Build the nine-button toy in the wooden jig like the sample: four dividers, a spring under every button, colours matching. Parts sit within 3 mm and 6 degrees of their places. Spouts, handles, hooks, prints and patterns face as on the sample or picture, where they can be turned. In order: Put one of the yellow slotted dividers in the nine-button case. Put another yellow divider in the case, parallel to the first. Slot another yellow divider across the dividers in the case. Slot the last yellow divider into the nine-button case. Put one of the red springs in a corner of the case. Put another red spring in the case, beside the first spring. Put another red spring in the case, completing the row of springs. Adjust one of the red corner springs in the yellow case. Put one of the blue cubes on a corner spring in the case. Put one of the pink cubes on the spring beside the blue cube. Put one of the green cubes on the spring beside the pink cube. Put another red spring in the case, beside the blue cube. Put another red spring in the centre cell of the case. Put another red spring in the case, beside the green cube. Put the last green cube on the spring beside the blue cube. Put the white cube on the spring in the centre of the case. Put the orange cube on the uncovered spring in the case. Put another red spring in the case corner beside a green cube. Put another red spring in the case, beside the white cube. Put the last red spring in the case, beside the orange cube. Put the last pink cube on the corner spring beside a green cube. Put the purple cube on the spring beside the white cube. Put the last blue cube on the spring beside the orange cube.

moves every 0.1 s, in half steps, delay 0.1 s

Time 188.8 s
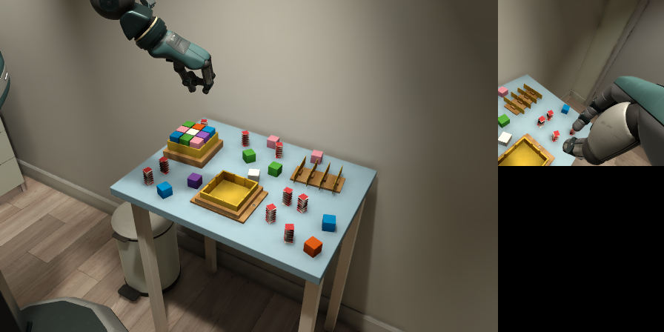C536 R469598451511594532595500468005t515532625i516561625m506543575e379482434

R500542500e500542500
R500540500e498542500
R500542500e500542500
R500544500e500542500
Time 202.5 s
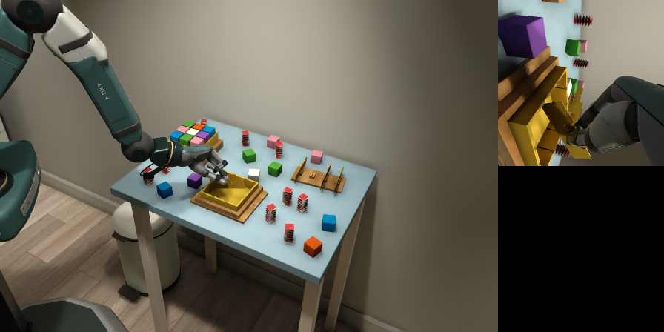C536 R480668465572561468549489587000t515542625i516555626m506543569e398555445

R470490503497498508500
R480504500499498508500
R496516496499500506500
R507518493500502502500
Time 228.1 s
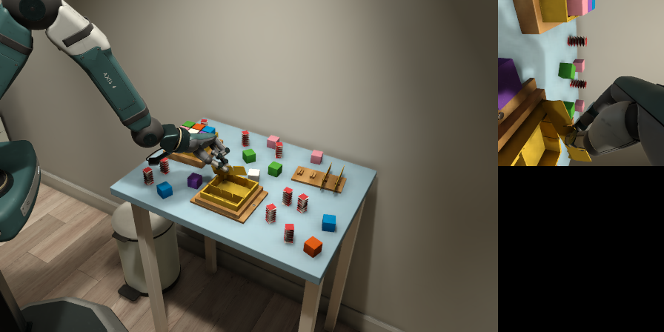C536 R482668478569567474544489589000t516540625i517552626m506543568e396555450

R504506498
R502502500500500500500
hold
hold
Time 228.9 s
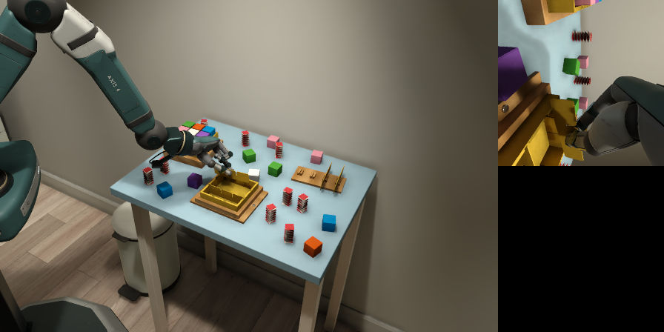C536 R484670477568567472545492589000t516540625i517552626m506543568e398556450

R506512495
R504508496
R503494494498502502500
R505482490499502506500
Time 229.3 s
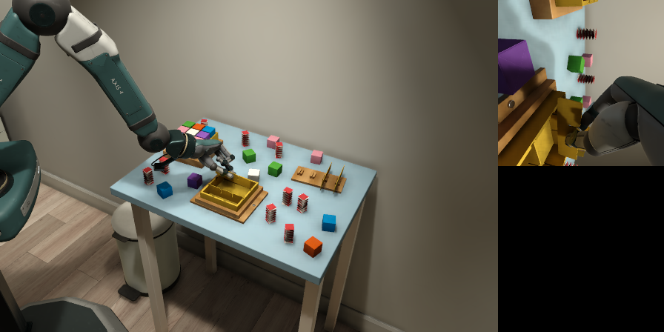C536 R485672476568567471545493589000t516540625i517552626m506543568e400557450

R509480485497504508500
R508488481497504510500
R507494485
hold
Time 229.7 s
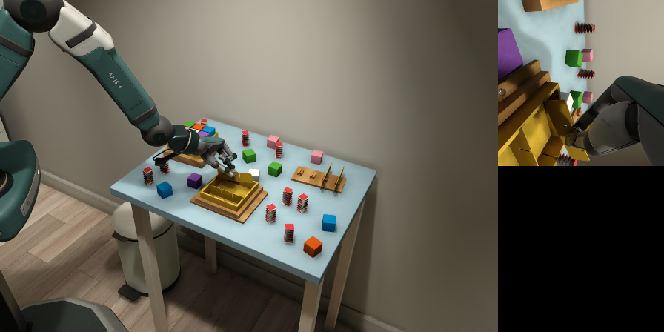C536 R486669474564570468547497588000t516540625i517552626m506543568e397555448

hold
R500500500500500500500
R498498502
R489492513504500500500t500504499i500496499m500500501
R480486524508498497500
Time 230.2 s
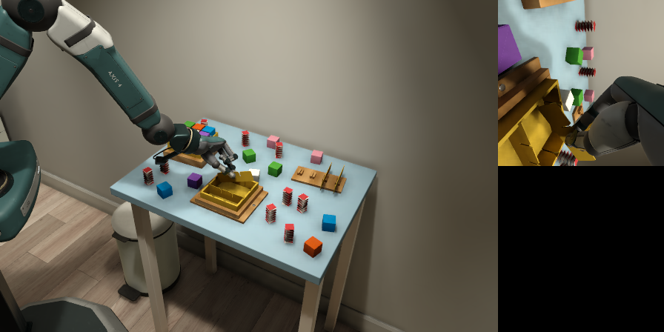C536 R486668473563571468548497588000t516540625i517552626m506543568e397555447

R478492524508498497500m500500502
R484504519506498497500t500503499
R497514508504500500500
R508520499502502500500i501497499m500500501
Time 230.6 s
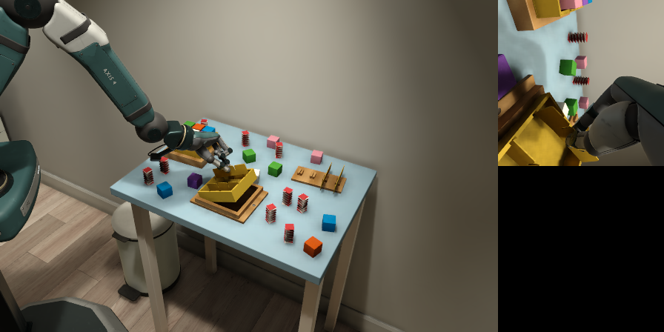C536 R482667478564571472547492588000t515540625i516552626m506543570e395553449

R511522493500502500500
R511520493m500500501
R508516495
R504510498500502500500m500500501
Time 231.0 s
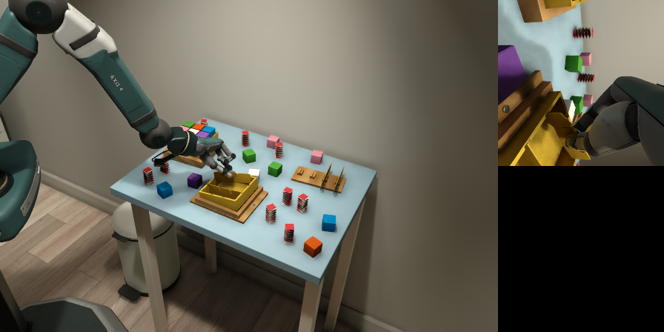C536 R485671477564571472548492587000t515539625i517551626m506543571e399556449

R503494494500502504500
R503480492499502506500
R505476486497504508500
R508484481497504508500
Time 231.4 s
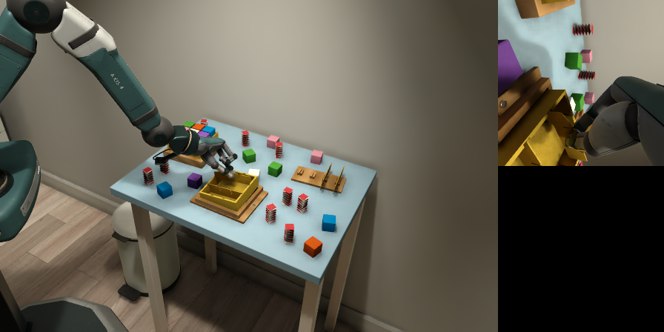C536 R485670475561573470549494587000t515539625i517551625m506543571e398556449

R507492485499504506500
hold
hold
hold
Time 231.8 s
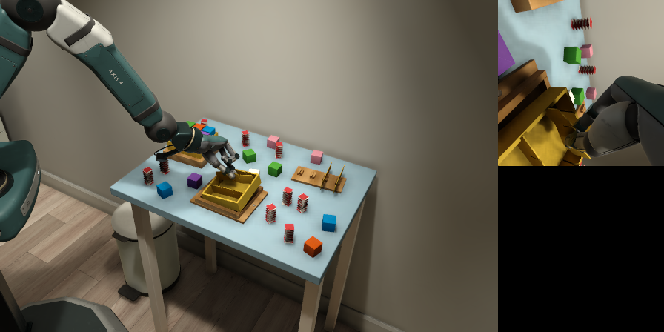C536 R486668473558575468551497586000t516539625i517551625m506543571e397554447

hold
hold
hold
R498500500502502504500t501506498
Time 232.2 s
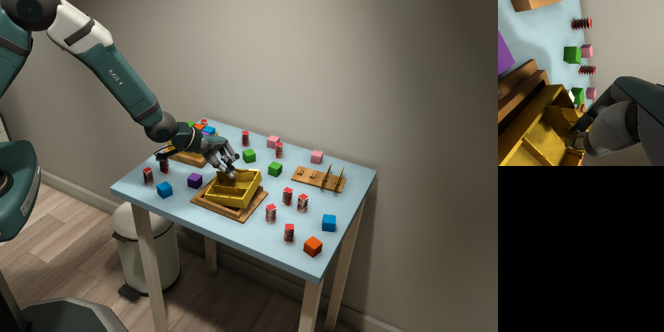C536 R486668473558575468551497586000t515539625i517551625m506543571e397554447

R496500502505504506500t501507498i500497499m500500499
R496500502507506507500m500500498
R494502501507506507500
R494502499506506505500m500500498
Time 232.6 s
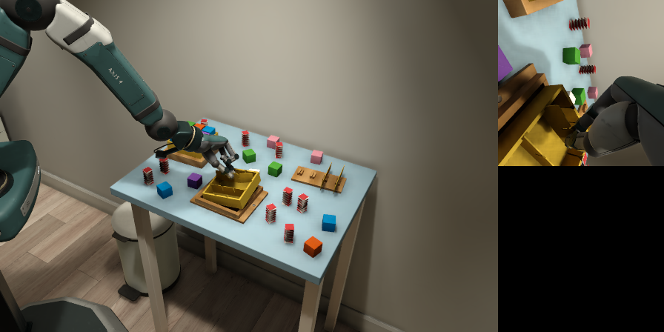C536 R485669473554579469554496584000t515539625i517551625m506543570e396554447

R494500499506506505500
hold
hold
hold
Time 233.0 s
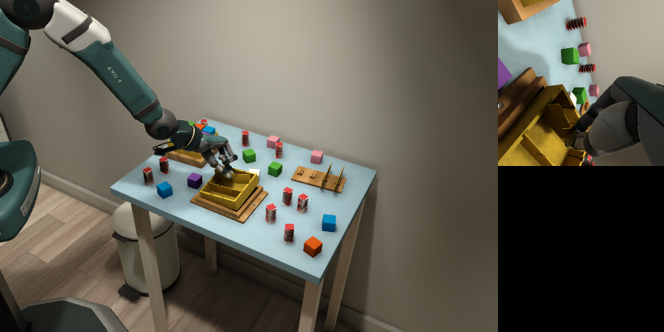C536 R484669473550581470557495582000t515539625i517551625m506543569e396553447

R496500498
R494498497500498498500
hold
R496500498498498498500
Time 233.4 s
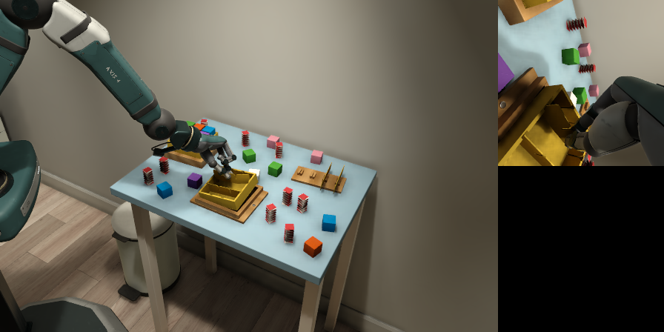C536 R483669473551581470557495582000t515539625i517551625m506543569e395553447

R498502498
R500504498498500502500
R502506500499500506500
R504506500499500506500
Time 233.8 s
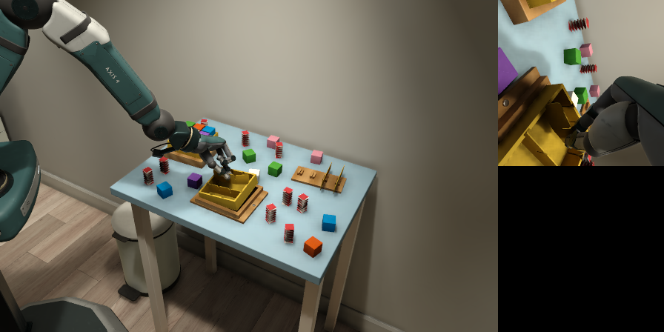C536 R483669472551581469556496583000t515539625i517551625m506543569e395553447

R504504500499500506500
R504504500499500506500
R504504502499500506500
R504504502499500506500
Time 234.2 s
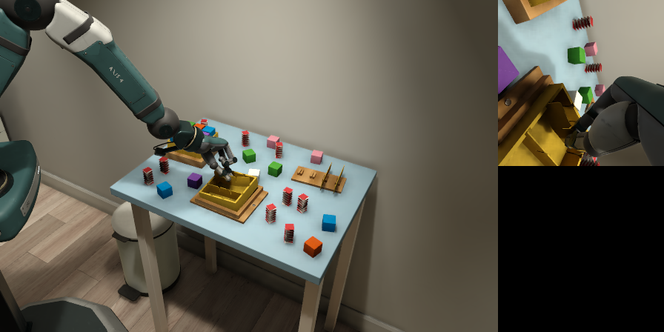C536 R484670473547582468556500583000t515539625i517551625m506543569e396554447

R504504502499500506500
R504504502498500504500
hold
hold
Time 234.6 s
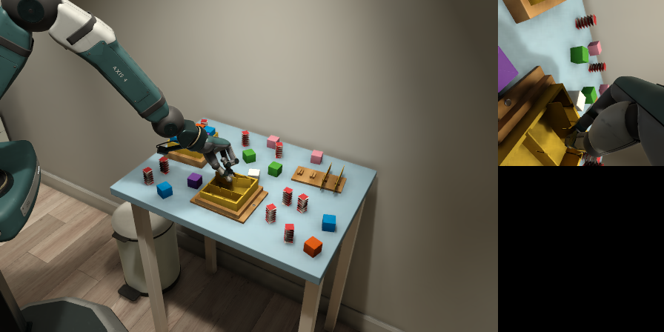C536 R485671473544584467556503583000t515539625i517551625m506543569e397555447

hold
R502502498502502504500
R504504498505506506500
R504506498505508506500
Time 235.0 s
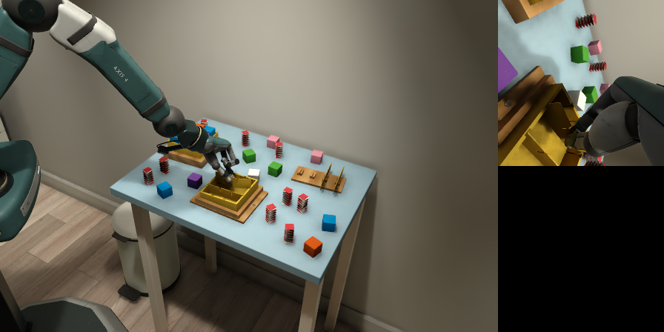C536 R485672473542585467557503582000t515539625i517551625m506543569e397555447

R504504500505508506500
R502502500505508508500
R502502498505508508500
R502500498505508506500
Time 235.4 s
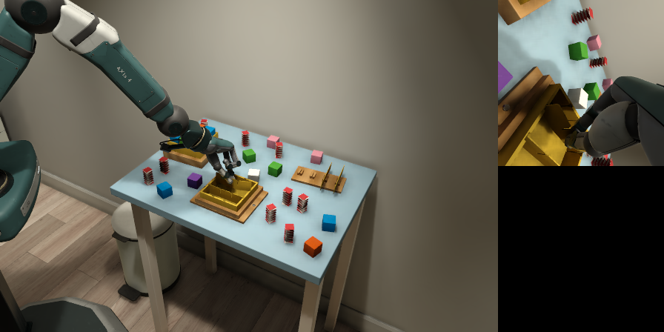C536 R485673473536588468562503578000t515539625i517551625m506543569e398555447

R502500498506508505500
R500500498506510505500
R500500496505508506500
R500498496505508506500
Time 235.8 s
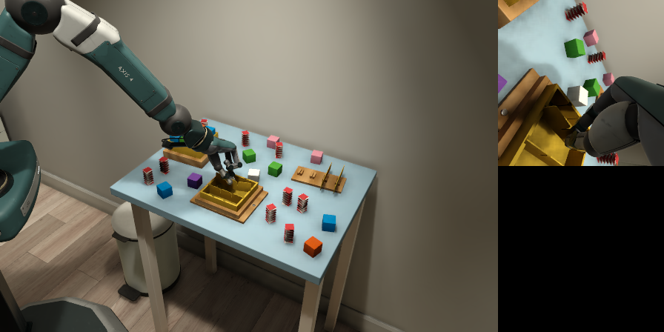C536 R485673472530590470567503574000t515539625i517551625m506543569e398556447

R500498496507510507500
R500498498507510507500
R502500498505508506500
R502500498
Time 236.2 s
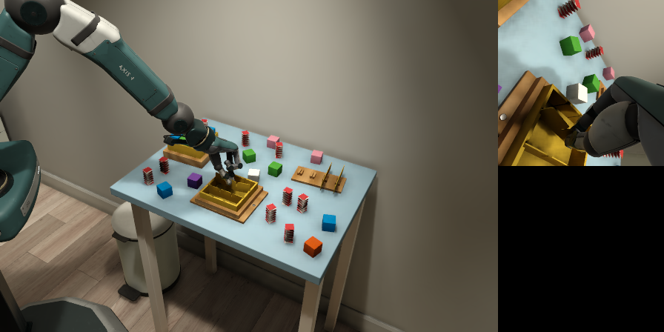C536 R485673472524593472571503570000t515539625i517551625m506543569e398556446

hold
R500500498500502500500
hold
R500500500500500500500
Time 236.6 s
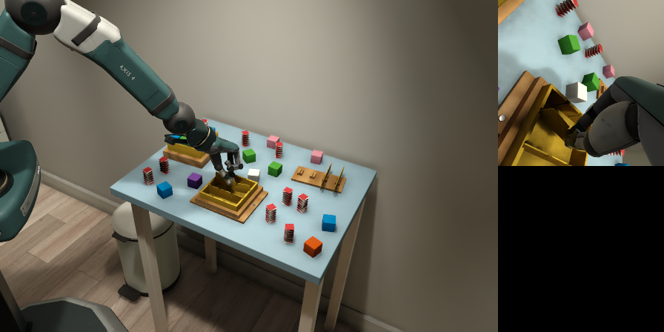C536 R485673471523593472572503569000t515539625i517551625m506543569e399556446

Rt500505498i500498499
Rt500502500i500499500
R502500502t500499500i500501500
Rt500497500i499504501
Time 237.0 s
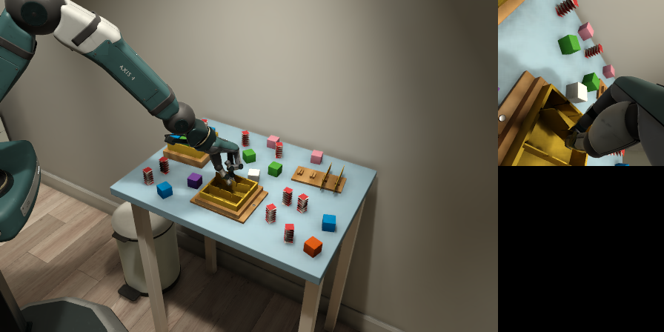C536 R485673471523593472572503569000t515538625i517551625m506543569e399556446

Rt500495500i499506501
Rt501491499i498517501m500500503
Rt500493499i498515500m500500504
Rt500498499i499507499m500500504
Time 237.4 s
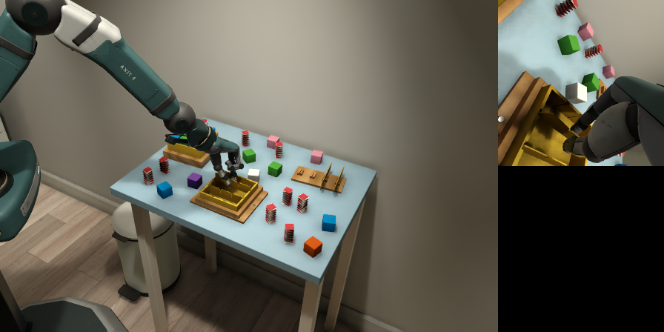C536 R485673472523593472572503569004t515532625i516559627m506543570e399556446

Rt500502500i500500499
Rm500500502
R500490500
R500468498
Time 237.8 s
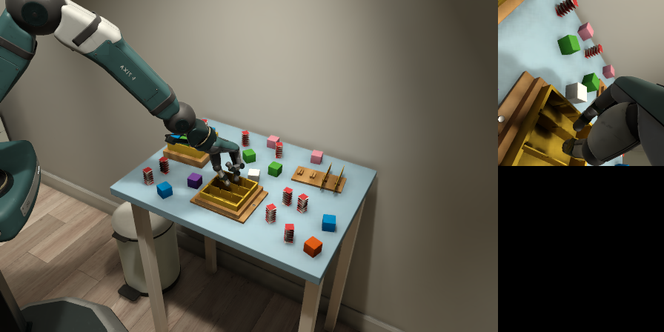C536 R485673472523593472572503569006t515532625i515562626m506543574e399556446

R501454494502506502500
R507462483510516505500
R512476475515526507500
R512486473519532508500
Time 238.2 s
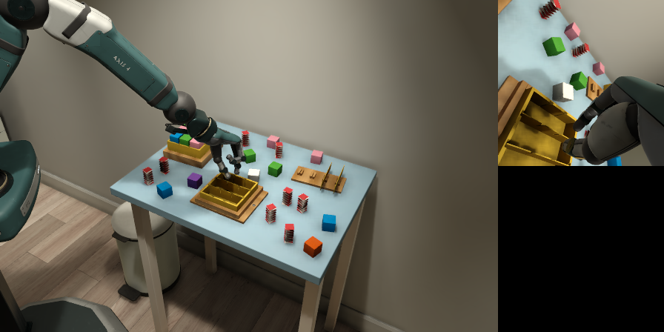C536 R486665470518595475577502563005t515532625i515562626m506543574e395553444

R512488473519532508500
R512488473519532508500
R512490473519532506500
R510490473519532506500
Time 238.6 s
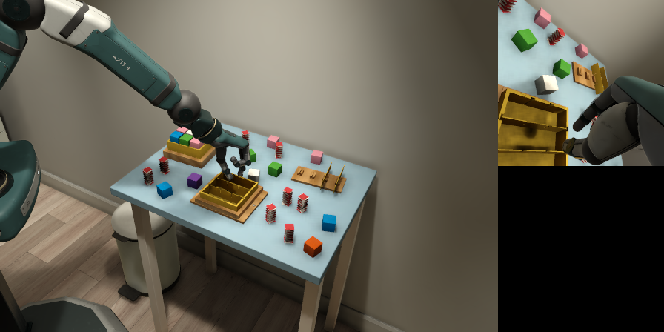C536 R488663465508599485590500543005t515532625i515562626m506543574e395552442

R510490473519532506500
R510492473519534506500
R508494475517528507500
R505496486508516503500
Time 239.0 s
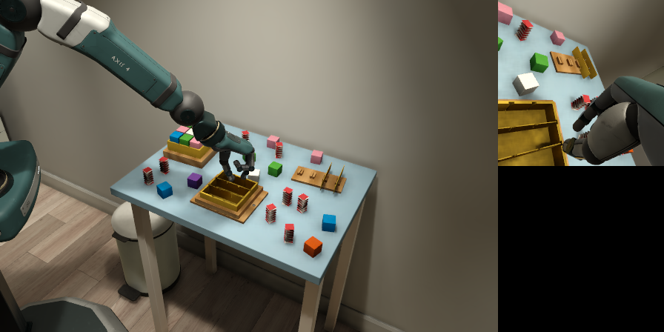C536 R490661460501600498598499521005t515532625i515562626m506543574e395552439

hold
hold
R506500475502508500500
R514500451506518499500
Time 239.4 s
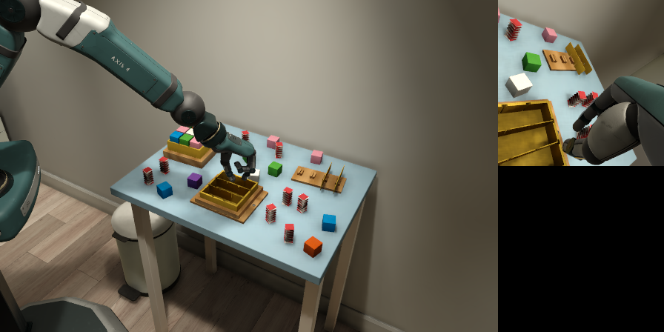C536 R490661458500600500599500516005t515532625i515562626m506543574e395552439

R522500430508526497500
R525500416510530497500
R526500407512532497500
R528500403512534495500
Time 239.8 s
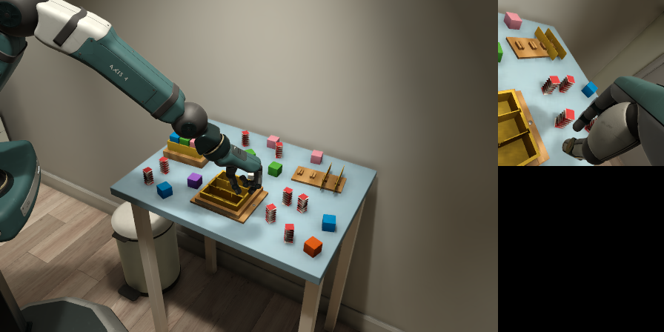C536 R495661444502600507600498496005t515532625i515562626m506543574e397552434

R528500401512534495500
R527500399512534495500
R527500397512534495500
R527500395511534493500
